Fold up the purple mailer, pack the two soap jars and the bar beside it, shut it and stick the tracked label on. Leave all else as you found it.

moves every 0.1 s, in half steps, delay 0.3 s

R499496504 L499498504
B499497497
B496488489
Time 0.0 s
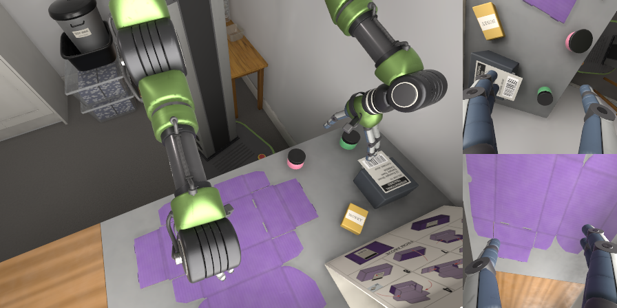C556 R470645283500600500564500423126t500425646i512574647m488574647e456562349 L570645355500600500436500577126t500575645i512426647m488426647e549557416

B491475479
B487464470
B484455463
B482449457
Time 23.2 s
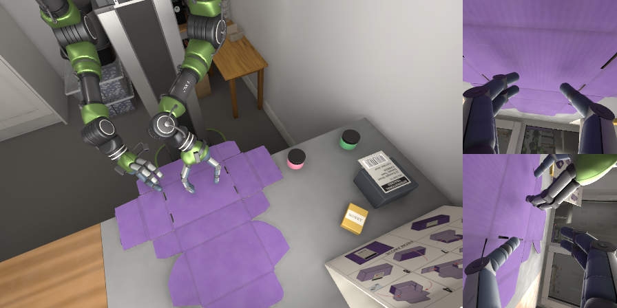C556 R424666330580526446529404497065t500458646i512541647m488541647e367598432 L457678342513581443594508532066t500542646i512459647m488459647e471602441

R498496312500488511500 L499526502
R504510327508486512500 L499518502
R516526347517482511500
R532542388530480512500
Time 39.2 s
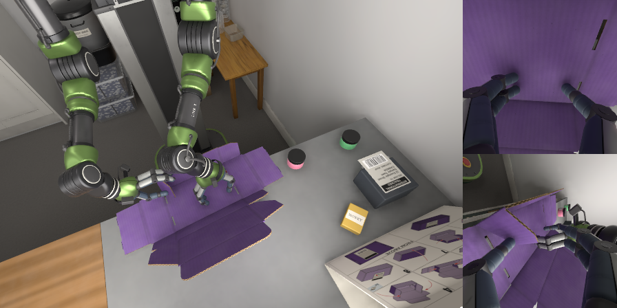C556 R433668338583545533542411516078t500451645i512547647m488547647e374602402 L469684333503599488592502540068t500544645i512458646m488460646e467594410

R500500500500500500500
R491488464499508502500 Lt500497501
R475482438499514504500
R460480428499516504500
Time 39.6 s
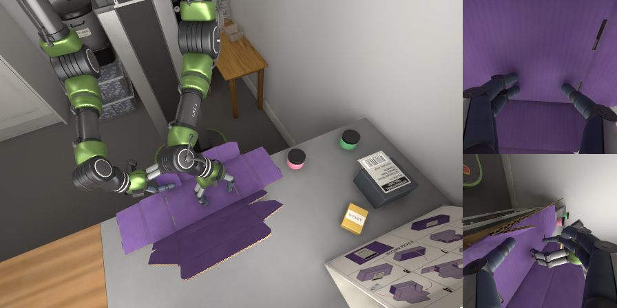C556 R435670344582543537540410517078t500452646i512547647m488547647e373602405 L469684333503599488592502540067t500544644i512458646m488460646e467594410

R440480429496510505500t500499500
R422480430490502503500
R416478415483492500500
R421480386477486499500
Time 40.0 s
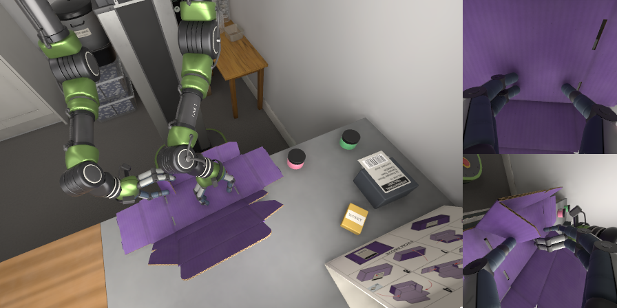C556 R429667333584545530543411515078t500452646i512547647m488547647e374602400 L469684333503599488592502540068t500544645i512458646m488460646e467594410

R451494358473482498500
R494516343473482498500
R532538349473482498500
R551550367474484500500
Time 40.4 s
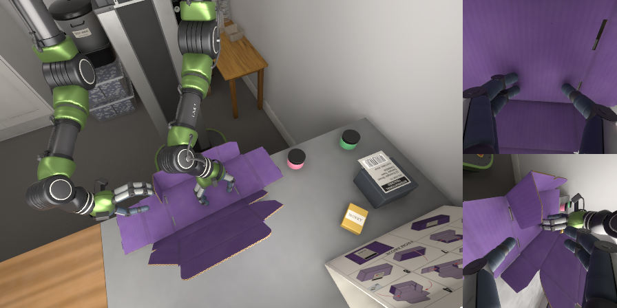C556 R416664316582548529541413528078t500452646i512547647m488547647e374600388 L469684333503599488592502540068t500544645i512458646m488460646e467594410

R556546408480488501500
R557528460
R555512503
R551500523
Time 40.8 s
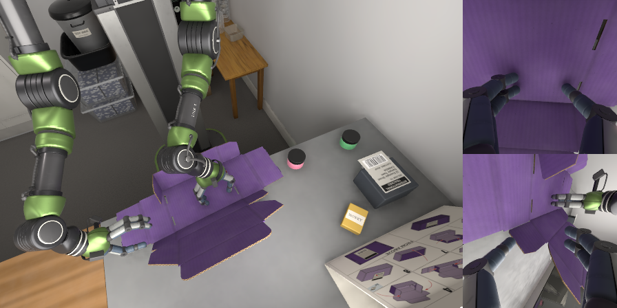C556 R420670295581551531536417542078t500452646i512547647m488547647e375594367 L469684333503599488592502540068t500544645i512458646m488460646e467594411

R536488534
R512472541502500501500
R497458551505500498500
R494450562508498497500
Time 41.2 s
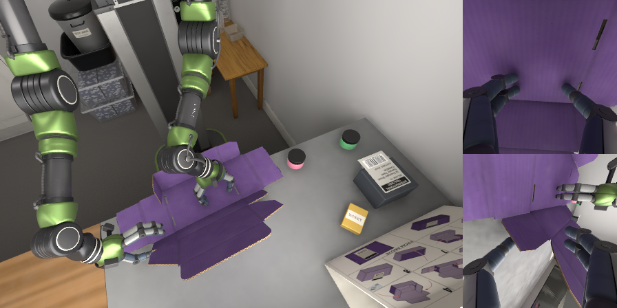C556 R430672295580552531536419546078t500452646i512547647m488547647e380591363 L469684333503599488592502540068t500544645i512458646m488460646e467594411

R508454572509504495500
R527468578507516494500
R548486575506526496500
R566506565504532500500t500502500
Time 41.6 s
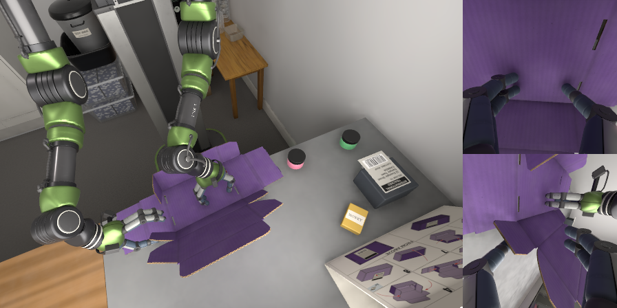C556 R430665304580551532535417543080t500450646i512547647m488547647e378597375 L469684333503599488592502540068t500544645i512458646m488460646e467594411

R578520548503536503500
R580532532501538509500
R578536514499540514500
R572538499499540519500
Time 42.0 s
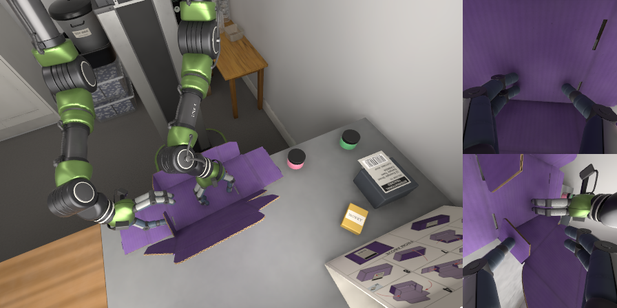C556 R437663313584549521540416536079t500451646i512547647m488547647e377600387 L469684333503599488592502540068t500544645i512458646m488460646e467594410

R558530491498532516500
hold
R500500500501500498500
R460478510501478486500
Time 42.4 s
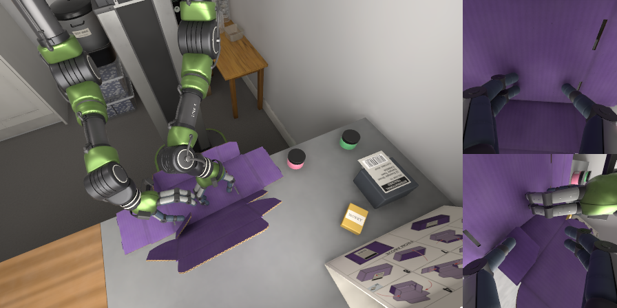C556 R451670315582557501555420525078t500452646i512547647m488547647e379601393 L469684333503599488592502540068t500544645i512458646m488460646e467594410

R426464507502460479500
R410456492501452477500
R412460473500456483500
R425470457499462491500t500499500
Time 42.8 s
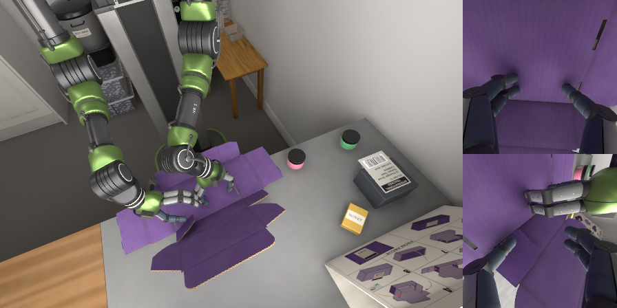C556 R447668316584554507550418528078t500452646i512547647m488547647e378601394 L469684333503599488592502540068t500544645i512458646m488460646e467594410

R427486462501476496500
R416500484506494496500
R395512516512510492500
R374518545518522488500
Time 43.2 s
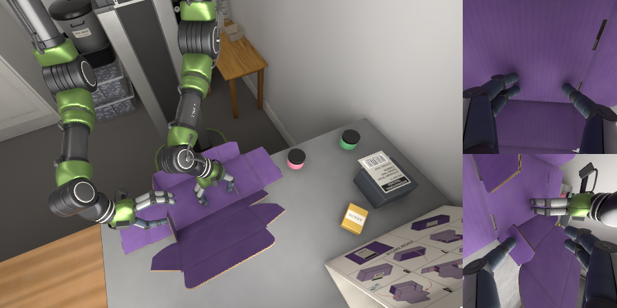C556 R433662311584547526537415537078t500452646i512547647m488547647e377599385 L469684333503599488592502540068t500544645i512458646m488460646e467594410

R362520570521528485500
R359520594524532484500
R366524610524532484500
R377530619524532484500
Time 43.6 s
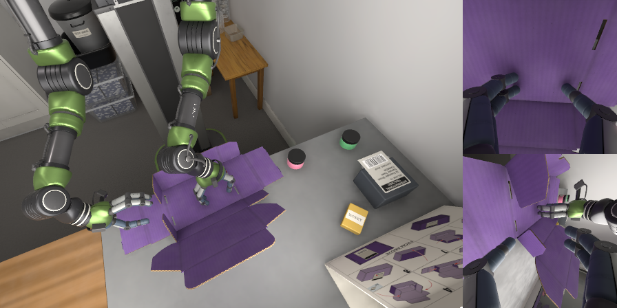C556 R417664314588542523535411529078t500451646i512547647m488547647e374600388 L469684333503599488592502540068t500544645i512458646m488460646e467594411

R398546604521528485500
R423566568519524486500
R452566535515518489500
R474546511
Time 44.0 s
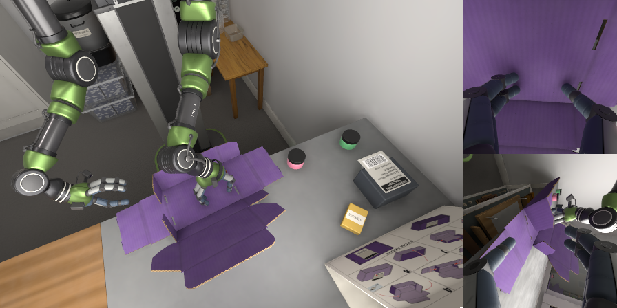C556 R393669334595529509528405509078t500451646i512547647m488547647e372602404 L469684333503599488592502540068t500544645i512458646m488460646e467594410

hold
hold
R501502503
hold
